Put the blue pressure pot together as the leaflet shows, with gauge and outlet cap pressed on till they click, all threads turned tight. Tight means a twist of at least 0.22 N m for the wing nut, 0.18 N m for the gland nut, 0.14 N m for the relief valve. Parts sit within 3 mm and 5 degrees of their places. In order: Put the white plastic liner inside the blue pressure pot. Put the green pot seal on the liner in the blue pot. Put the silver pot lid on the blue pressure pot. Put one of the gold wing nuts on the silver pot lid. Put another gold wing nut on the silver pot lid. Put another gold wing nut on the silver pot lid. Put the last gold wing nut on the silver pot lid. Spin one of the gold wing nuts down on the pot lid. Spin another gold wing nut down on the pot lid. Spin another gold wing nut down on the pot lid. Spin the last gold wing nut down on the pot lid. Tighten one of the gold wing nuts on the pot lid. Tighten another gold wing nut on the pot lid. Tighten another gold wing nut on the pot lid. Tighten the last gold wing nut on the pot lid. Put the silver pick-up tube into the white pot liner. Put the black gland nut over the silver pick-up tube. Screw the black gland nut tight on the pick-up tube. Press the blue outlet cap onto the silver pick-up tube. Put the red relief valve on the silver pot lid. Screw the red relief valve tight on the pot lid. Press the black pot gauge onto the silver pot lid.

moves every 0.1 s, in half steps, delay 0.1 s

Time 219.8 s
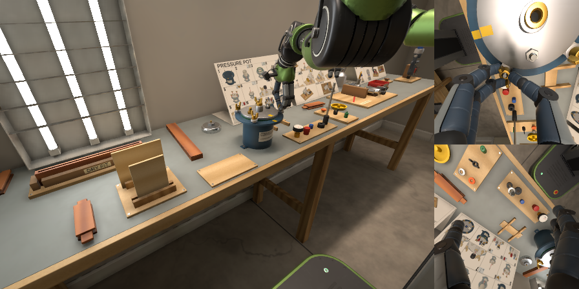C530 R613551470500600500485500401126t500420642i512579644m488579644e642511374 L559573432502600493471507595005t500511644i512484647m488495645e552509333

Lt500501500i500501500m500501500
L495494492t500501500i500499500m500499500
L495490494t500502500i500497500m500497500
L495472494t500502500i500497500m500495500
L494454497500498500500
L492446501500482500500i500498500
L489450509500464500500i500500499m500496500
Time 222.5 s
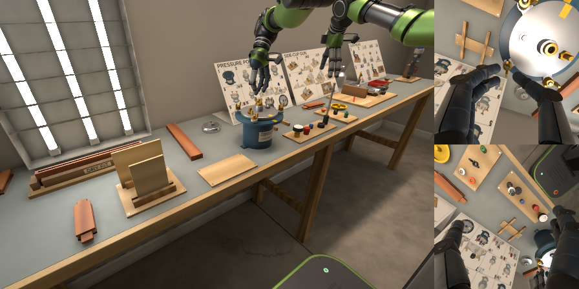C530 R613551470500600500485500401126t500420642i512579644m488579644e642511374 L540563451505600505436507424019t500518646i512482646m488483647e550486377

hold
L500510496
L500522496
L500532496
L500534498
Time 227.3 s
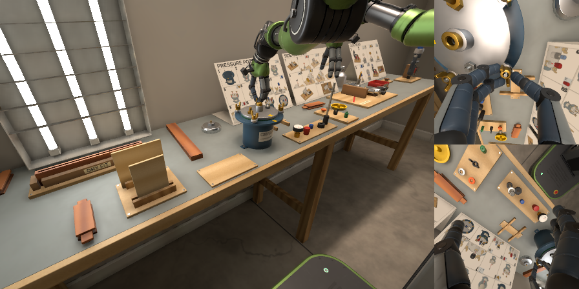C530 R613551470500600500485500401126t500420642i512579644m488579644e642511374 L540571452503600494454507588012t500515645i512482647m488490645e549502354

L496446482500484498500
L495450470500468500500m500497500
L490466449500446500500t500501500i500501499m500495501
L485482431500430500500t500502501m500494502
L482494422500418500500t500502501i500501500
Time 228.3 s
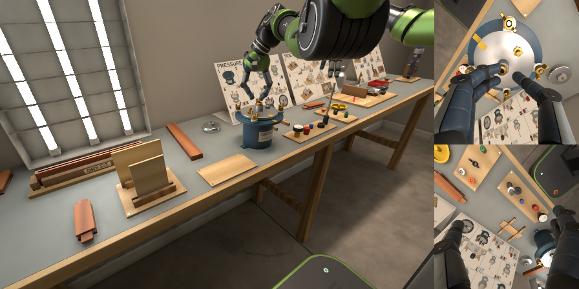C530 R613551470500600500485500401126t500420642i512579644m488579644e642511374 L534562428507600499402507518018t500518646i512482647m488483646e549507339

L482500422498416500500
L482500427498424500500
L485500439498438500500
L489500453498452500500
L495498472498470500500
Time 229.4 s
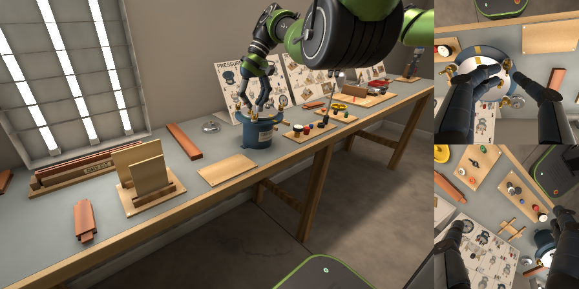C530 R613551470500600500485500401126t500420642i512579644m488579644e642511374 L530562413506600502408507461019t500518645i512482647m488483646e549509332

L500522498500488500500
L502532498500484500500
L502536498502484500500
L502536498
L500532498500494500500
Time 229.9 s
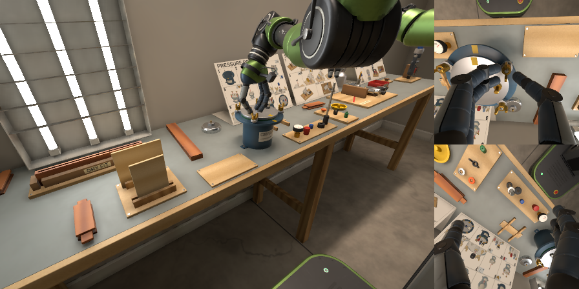C530 R613551470500600500485500401126t500420642i512579644m488579644e642511374 L530569413506600503412507453019t500518645i512482647m488483646e549509333

L500522498
L500512498t500496500i500505500m500504500
L500506498t500495500i500506500
L500504498t500495500m500504500
Lt500495500i500506500m500505500
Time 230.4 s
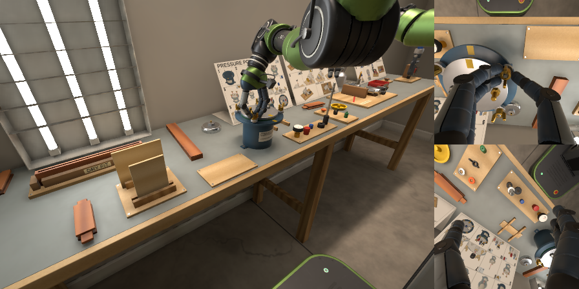C530 R613551470500600500485500401126t500420642i512579644m488579644e642511374 L530572413506600503413507452011t500515646i512487647m488486646e549509334

L500502498502504500500t500501500i500501500m500505500
L500502498502530500500t500494498i500505498m500504499
L500502498500558500500t500482491i500514493m500512494
L500502498500578502500t500472484i500522489m500519490
L500500498500586502500t500470482i500525487m500520489
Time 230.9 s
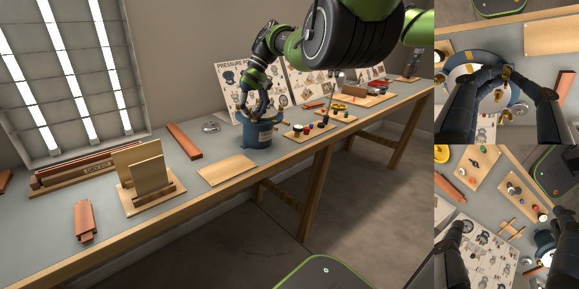C530 R613551470500600500485500401126t500420642i512579644m488579644e642511374 L530573413507600502403507476006t500512645i512488647m488490645e549509330

L502498498500590500500t500472483
L502498498500592500500t500473484i500525487m500517491
L502498498500592500500
L502498498502592502500m500517492
L502498498502592502500
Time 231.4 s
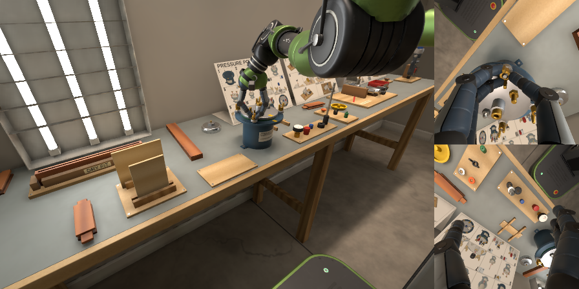C530 R613551470500600500485500401126t500420642i512579644m488579644e642511374 L530573414507600496408508540005t500511644i512488647m488491645e549511322

L502498496502592500500
L502498496502592500500
L502498496502586500500
L500498496502562502500i500527486m500514493
hold
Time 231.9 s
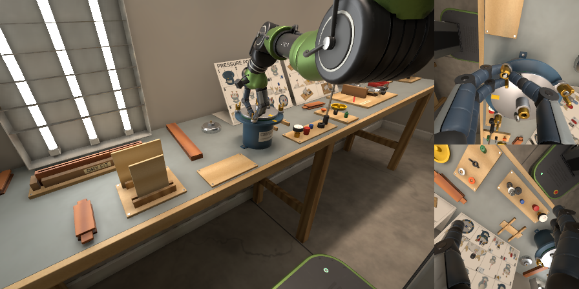C530 R613551470500600500485500401126t500420642i512579644m488579644e642511374 L531573414504600494447507585004t500511644i512486647m488494644e550511317

hold
L497498494500506500500i500529485
hold
hold
hold
L497498494500524500500
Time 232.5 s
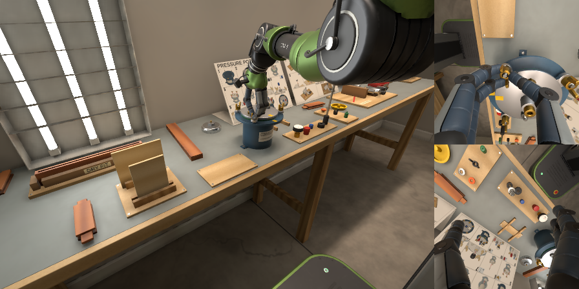C530 R613551470500600500485500401126t500420642i512579644m488579644e642511374 L531573414503600494452507588004t500511644i512486647m488494644e550511316

L497498494500542500500i500530484m500512494
L498498496500538500500
L497498494500524500500
hold
hold
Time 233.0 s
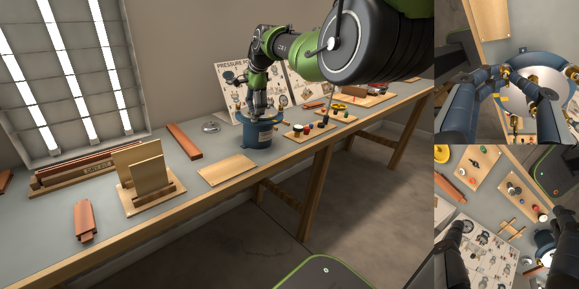C530 R613551470500600500485500401126t500420642i512579644m488579644e642511374 L531573414502600493468507595004t500511644i512486647m488494644e550511316

Li500531483m500510495
hold
Rm500499500
Rt500501501i500498501m500498501
Rt500503502i500497502m500497502
Rt500504503i500495503m500496503
Rt500504502m500496502
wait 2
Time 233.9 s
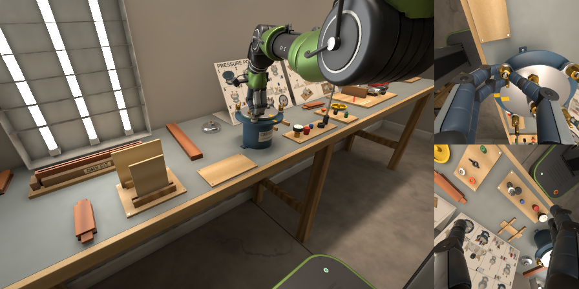C530 R613551470500600500485500401126t500425645i512574647m488574647e642511374 L531573414502600493469507595004t500511644i512486647m488494644e550511316

hold
Lt500474485i500532482m500509496
Rt500509500i500492500m500492500 Lt500486494i500517493m500505498
Rt500513500i500488500m500488500 L495496494t500499500i500501500m500501500
Rt500512500i500489500m500489500 Lt500501500i500499500m500499500
Rt500511500i500490500m500489500 L495496494t500503500i500498500m500497500
R499500494498502502500t500512500i500489500m500489500 L495484494500500500500t500503499i500497499m500496499
R499504490495508507500t500512500i500489500m500489500 L495460494502498498500
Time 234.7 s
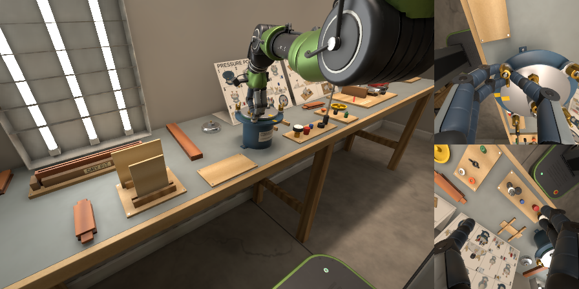C530 R613551470500600500485500401105t500439646i512561647m488561647e642511374 L531572414502600493470507595009t500514645i512483648m488493645e550511315

R498508482488518517500t500511500i500489500m500489500 L489442491502484498500
R497510472481530526500t500512500i500489500m500489500 L478434482502466498500t500499500m500499500
R494504462470544539500t500512500i500489500m500489500 L452442467502452500500t500501501i500501500m500495502
R493492452461558548500t500512500i500489500m500489500 L422454448502446502500m500494502
R489472449454570557500t500512500i500489500m500488500 L398466430502446502500t500502501m500494502
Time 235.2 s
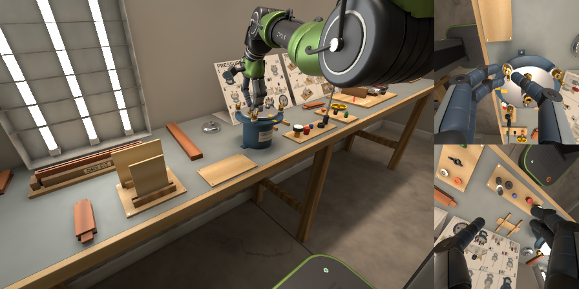C530 R612552465481598489468483407067t500459646i512543647m488543647e642511374 L526561410504600495452506588014t500516644i512481647m488488645e550511312

R487452449450576558500t500512500i500488500m500488500 L385472422502446504500t500502501
R485436455448580558500t500512500i500488500m500488500 L379476418500446504500
R486424461446582556500t500505500i500487500m500488500 L379476418500446504500
R491422471443584554500t500506500i500494500m500494500 L379478418501446506500m500499501
R494426479443582552500i500494500m500495500 L379478420501446506500
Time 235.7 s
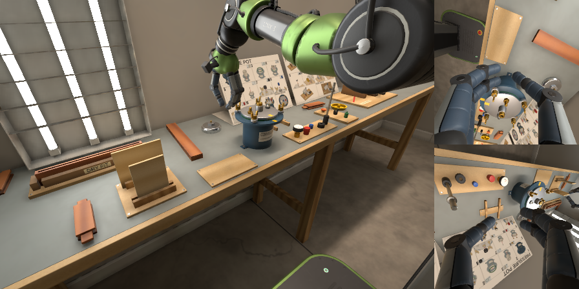C530 R607541456434573483442436449035t500473646i512526647m488526647e642511373 L501555395504600499422504563018t500518645i512482647m488484646e553511309

R500438484441582553500t500505499i500498499m500498499 L383478422501448506500
R505452489439582551500t500501500 L392478429501452506500
R512472495437580551500i500498500m500498500 L407480438498458504500
R516494500437580551500i500499500m500499500 L426484452498468504500
R525518503435578551500 L450490465498478504500
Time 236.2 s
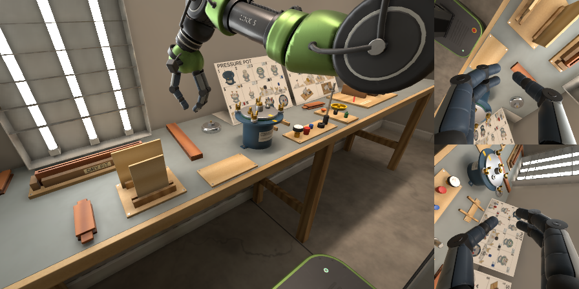C530 R607530454410543504458410508028t500477645i512523646m488523646e641511370 L480552382501600500406501534019t500518645i512482647m488483647e552511311

R531542505435576551500 L474494481
R537562504433572551500
R541580504433570551500
R545594503433566553500
R548604501434564555500 L500500498500500500500
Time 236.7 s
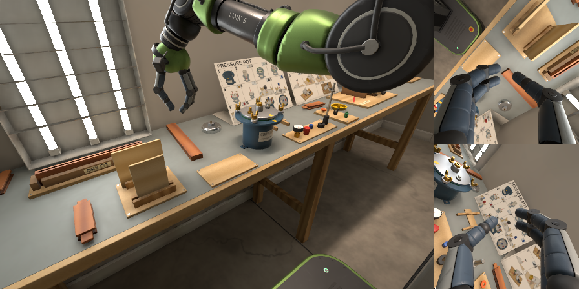C530 R614540456412517544517425563028t500477646i512522647m488522646e637510361 L474550377500600500403500525019t500518645i512482647m488483647e551511313

R550606497434560557500
R551602492436556559500
R549588491442548557500
R543568489451540551500
R535546490462530540500
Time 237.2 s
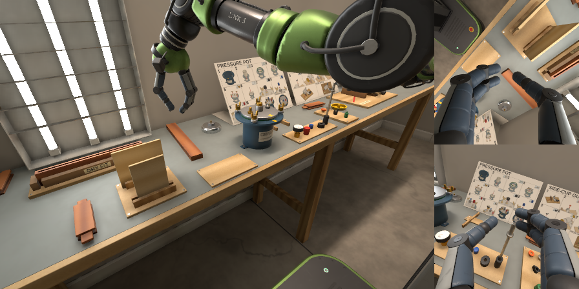C530 R624559456429510569565471571028t500477646i512522647m488522646e635510363 L473550377500600500403500525019t500518645i512482647m488483647e550511313

R525528491473522529500
R515516494484512518500
R506506495491506509500
hold
hold
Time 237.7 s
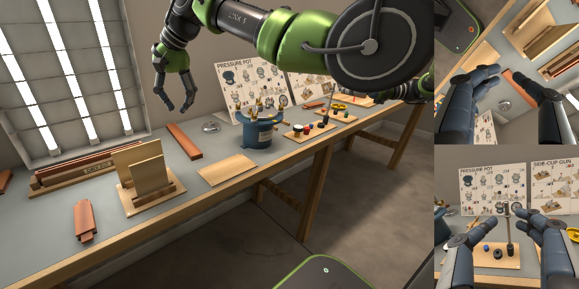C530 R629566455438511578578500562028t500477646i512522647m488522646e636510366 L474550377500600500403500525019t500518645i512482647m488483647e550511313

hold
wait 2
R492502515
R479506532t500503500i500497500m500497500
R470508543t500504499
R468506542t500503500 L502498500
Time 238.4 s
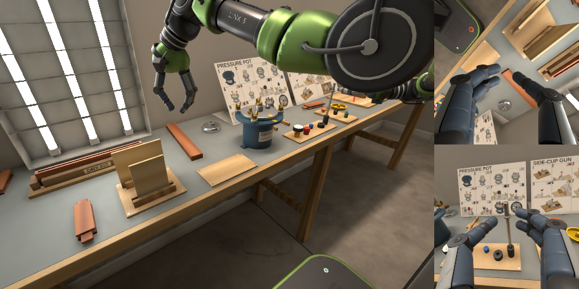C530 R627566457438511578578500562027t500477646i512522646m488522646e637510367 L474550377500600500403500525019t500518645i512482647m488483647e550511313

R477504531t500505498i500497499m500497499
R488502515t500503500i500497500m500497500
R495500507t500504500i500496500m500496500
Ri500496501m500496501
R500498500t500504500i500496500m500496500
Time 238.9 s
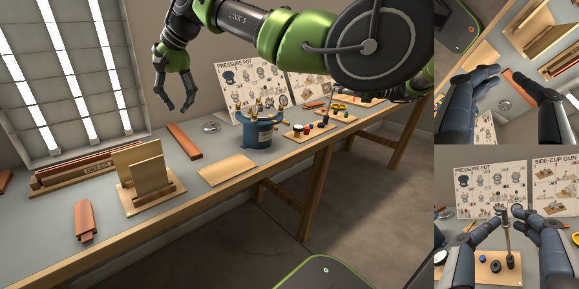C530 R623567464438511578578500562017t500483645i512517646m488517646e639511369 L474550378500600500403500525019t500518645i512482647m488483647e550511313

Rt500504500i500495500m500495500
Rt500504501i500495500m500495500
Rt500499500i500495500m500499500
Ri500495500
Ri500494499m500500499
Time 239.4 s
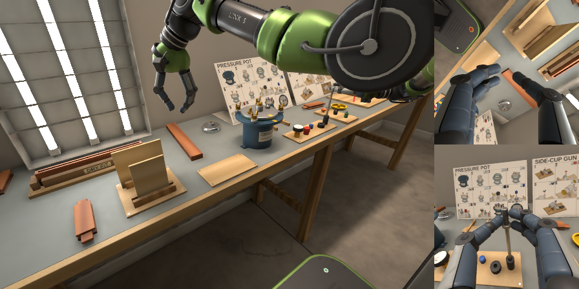C530 R623567464438511578578500562009t500485646i512511647m488513647e639511369 L474550378500600500403500525019t500518645i512482647m488483647e550511313

R500496498t500502500i500499500m500498500
R500492498t500507498i500497499m500495499
R500482498t500512495i500495497m500492497
R500474498t500514494i500491496m500490496
R502468498t500512495
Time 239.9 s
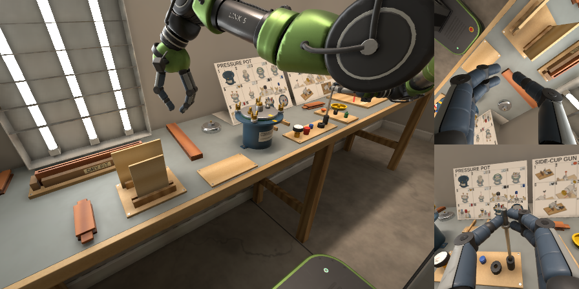C530 R623566464438511578578500562004t500488644i512508646m488511646e639511368 L474550378500600500403500525019t500518645i512482647m488483647e550511313

R502466498t500505498m500495498
R500474498502500502500t500499501i500499499m500500501
Rt500500501i500498499m500499500
Rt500495504i500501502m500502502
Rt500498503i500500502m500499502
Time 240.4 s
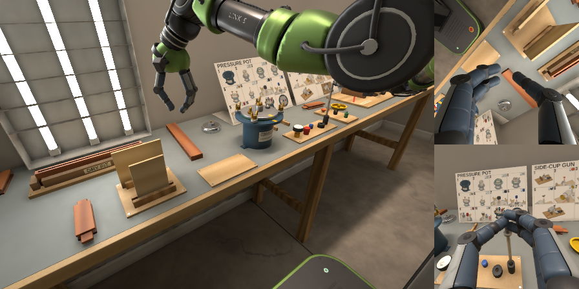C530 R622561464438510578578500562000t500494642i512504644m488505645e637510366 L474550378500600500403500525019t500518645i512482647m488483647e550511313

Rt500500503
Rt500503501m500498501
R502506498t500503499i500497499m500498499
R502518498t500503497i500497498m500498498
R502530500t500505497i500494498m500495498
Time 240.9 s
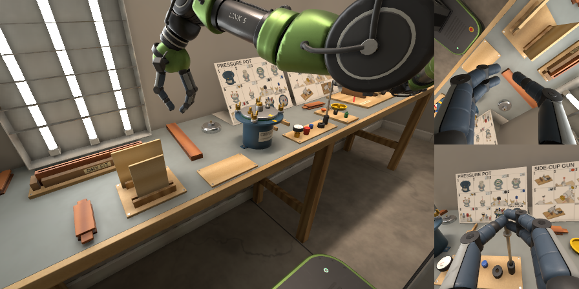C530 R623561464438510578578500562000t500494646i512504647m488505647e638510366 L474550378500600500403500525019t500518645i512482647m488483647e550511313

R500536500
R500532500t500503499i500497499m500498499
Rt500495500i500507500m500506500
Rt500486501i500516501m500515501
Rt500483501i500518501m500517501
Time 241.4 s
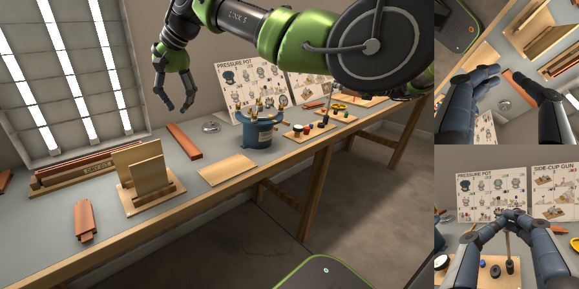C530 R623564464438507578578498562000t500492644i512505645m488506646e639511370 L474550377500600500403500525019t500518645i512482647m488483647e550511313

Ri500519502m500515501
Ri500520502m500507500
Ri500521503
Ri500521504
Ri500522505
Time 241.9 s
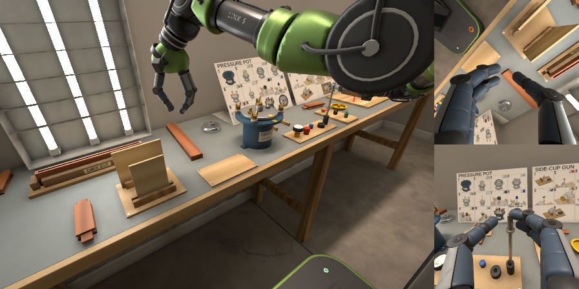C530 R622564463438506578578498563023t500477645i512513642m488522647e639511369 L473550377500600500403500525019t500518645i512482647m488483647e550511313

Ri500523505
R508524497i500522505
R517500486i500498500
R523494467i500489499
R526490459i500488499
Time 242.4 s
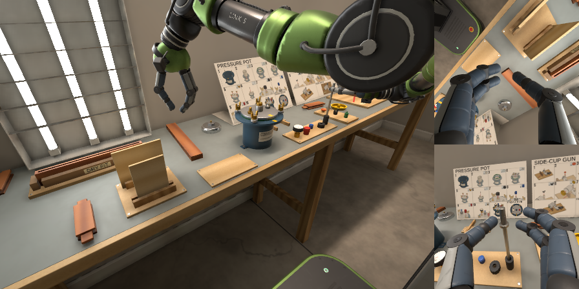C530 R624567463438510578578500562033t500477645i512532647m488522647e639511369 L474550378500600500403500525019t500518645i512482647m488483647e550511313

R528490459
R526494465
R521498474
hold
hold
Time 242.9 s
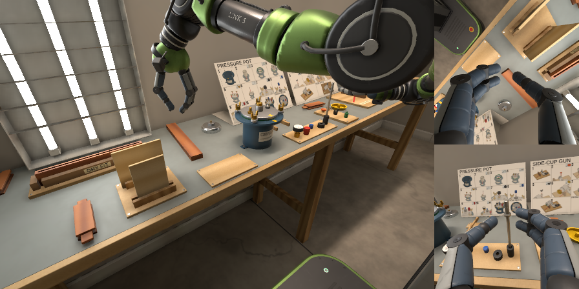C530 R629566456438510578578500562028t500477645i512523647m488522647e636510367 L474550377500600500403500525019t500518645i512482647m488483647e550511313

hold
hold
hold
hold
R502500498
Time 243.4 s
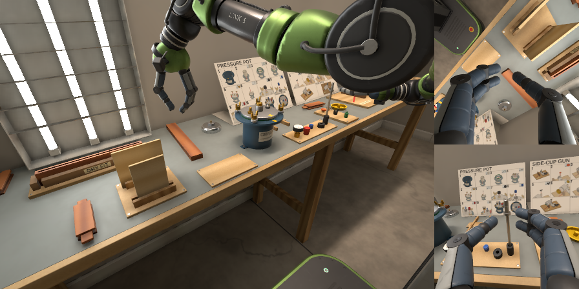C530 R629566455438510578578500562028t500477645i512522647m488522647e636510367 L474550378500600500403500525019t500518645i512482647m488483647e550511313

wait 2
R493500511
R482502524t500503500i500497500m500497500
R475504533t500503499i500497499m500497499
R472504537t500503500i500497500m500497500
R474504535t500504499i500497499m500497499
R475502531t500501500i500499500m500499500
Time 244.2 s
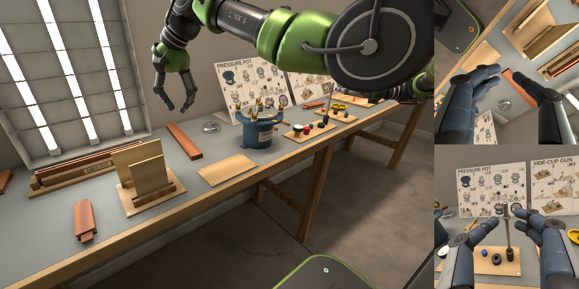C530 R625567461438510578578500562023t500480645i512520646m488519646e639511369 L474550378500600500403500525019t500518645i512482647m488483647e550511313

R482502520t500503499i500497499m500497499
R489502511t500502501i500497501m500497501
Rt500503501i500497501m500496501
R498500502t500503501i500497501m500496501
Rt500504500i500495500m500495500
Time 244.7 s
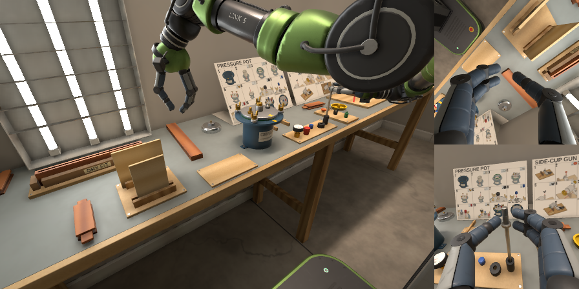C530 R622567465438510578578500562016t500483645i512517647m488516647e640511370 L474550378500600500403500525019t500518645i512482647m488483647e550511313

R500498500t500505500i500495500m500494500
Rt500505500i500495500m500494500
Rt500499500i500495500m500499499
Ri500495500
Ri500494500
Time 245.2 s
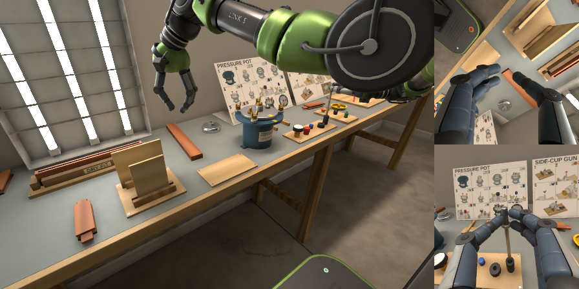C530 R622567465438510578578500562009t500485646i512510647m488513648e640511370 L474550378500600500403500525019t500518645i512482647m488483647e550511313

R500496498t500503499i500499499m500498499
R502492498t500509497i500497498m500494498
R502482498t500513495i500494496m500491497
R502474498t500514494i500491496m500489496
R500468498i500491496
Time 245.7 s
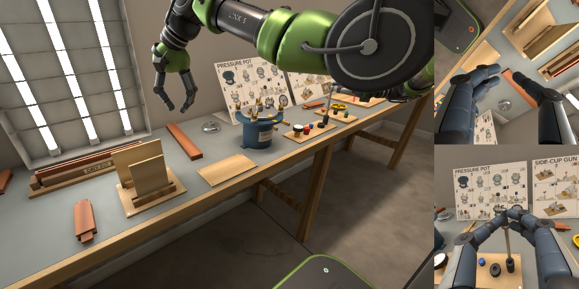C530 R622566465438510578578500562004t500488645i512508646m488510646e639511369 L474550378500600500403500525019t500518645i512482647m488483647e550511313

R500466500t500507497i500492497m500495498
R498472504t500501500i500498499m500500501
R498484504500500500500t500501500i500499500m500499500
Rt500502500m500498500
Rt500499501i500501501m500501500
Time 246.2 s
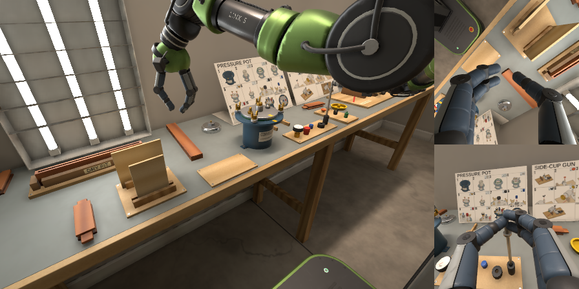C530 R622561465438510578578500562000t500493642i512503644m488506645e638510366 L474550377500600500403500525019t500518645i512482647m488483647e550511313

hold
Rm500500501
R500488500
R500468500t500501500m500499500
R500446500i500499500
R500428498t500502500m500499499
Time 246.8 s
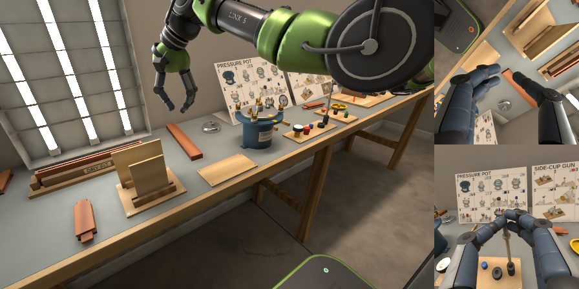C530 R622558465438511578578500562000t500493643i512504645m488506645e637510365 L474550378500600500403500525019t500518645i512482647m488483647e550511313

R484420500500498500500t500502499i500498499m500498499
R454414507502494500500t500500502i500500501m500499501
R423414512502488502500t500500502m500499502
R401416517502484502500
R387420518502482502500t500501500i500499500m500499500
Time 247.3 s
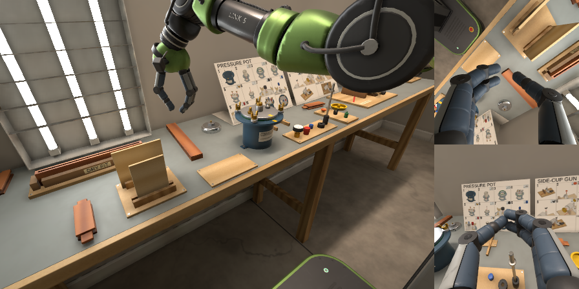C530 R614541467435511575576500565000t500493645i512505646m488505646e637509359 L474550378500600500403500525019t500518645i512482647m488483647e550511313

R381422517502482502500t500506497i500494498m500495498
R409442510502486502500t500511495i500490496m500491496
R448466504t500511494m500491495
R482486500502496502500t500505498i500496498m500496498
R496496498t500500501i500499500m500499500
